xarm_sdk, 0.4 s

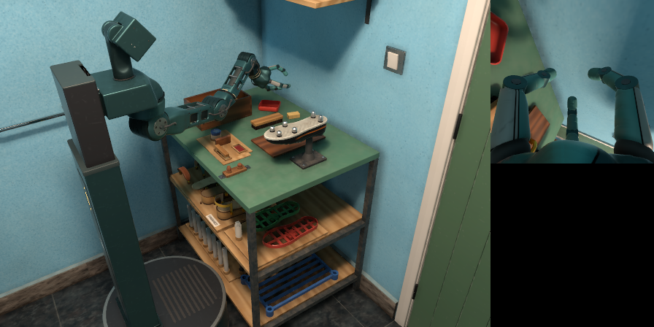R 790 234 160, 91 -16 -39, 24 -57 79, 59, tips 0 -38 153, 33 19 153, -33 19 152. Base. Camera -256 -1260 913, 40 73 -55, 86 -51 -5
arm.set_servo_cartesian([789.5, 234.0, 160.1, 116.5, -28.6, 66.8])
arm.set_gripper_position(340)
arm.move_thumb(0.0, -37.8, 152.8)
arm.move_index(32.6, 18.8, 152.8)
arm.move_middle(-33.0, 19.1, 152.3)
base.move(0.0, 0.0, 0.0)

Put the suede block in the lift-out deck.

arm.set_servo_cartesian([774.9, 196.5, 85.9, 141.1, -40.8, 35.0])
arm.set_gripper_position(339)
arm.move_thumb(0.0, -37.0, 152.8)
arm.move_index(32.3, 19.1, 152.8)
arm.move_middle(-33.3, 18.7, 152.3)
